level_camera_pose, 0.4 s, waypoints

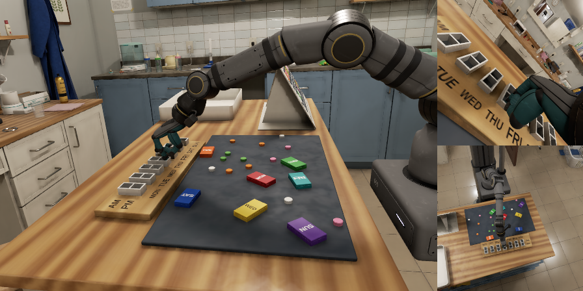R -150 304 750, -1 100 0, -97 -1 24, 0, tips 18 37 68, 14 40 104, 5 37 63. Base. Camera 332, -2 34 94, 100 6 0
R462576437499600500403499524000t500500500i500500500m500500500 B500500500

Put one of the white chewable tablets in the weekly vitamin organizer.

R462576438500600500403500524000i501495498
